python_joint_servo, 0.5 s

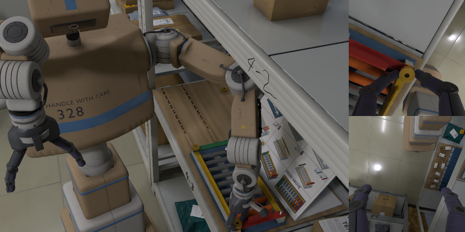R joints 150 9 -122 83 -84 59 59, 368 -180 453, 0 0 -100, 0 100 0, 126, tips 0 -74 146, 0 74 147. L joints 94 24 -124 71 -60 12 -112, 463 292 68, 0 0 -100, 31 -95 0, 24, tips 0 21 146, 0 -20 146. Torso joints 549. Base. Camera 958 -198 1046, -68 37 -64, 48 88 0
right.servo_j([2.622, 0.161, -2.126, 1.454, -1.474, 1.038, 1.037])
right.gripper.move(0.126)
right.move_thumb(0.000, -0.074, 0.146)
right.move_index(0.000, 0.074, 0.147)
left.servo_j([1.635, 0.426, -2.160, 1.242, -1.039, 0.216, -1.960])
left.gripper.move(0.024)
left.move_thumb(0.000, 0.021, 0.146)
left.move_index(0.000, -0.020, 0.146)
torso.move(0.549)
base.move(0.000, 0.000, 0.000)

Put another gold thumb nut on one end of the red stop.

left.servo_j([1.520, 0.464, -1.894, 1.172, -1.222, 0.080, -0.970])
left.gripper.move(0.030)
left.move_thumb(0.000, 0.024, 0.146)
left.move_index(0.000, -0.023, 0.146)
